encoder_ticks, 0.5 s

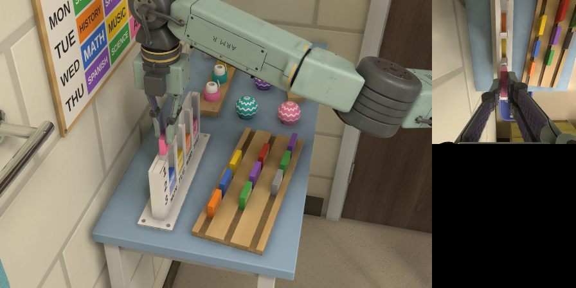R joints -62 109 85 63 76 103 77, 767 296 183, 0 0 -100, -99 -16 0, 11. Torso joints 562. Base. Camera 393 966 757, 30 -72 -62, -92 -39 1
1345,3284,3010,2760,2908,3223,2928,11,562,0,0,2048

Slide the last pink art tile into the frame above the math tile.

1331,3258,3023,2798,2921,3193,2912,29,562,0,0,2048
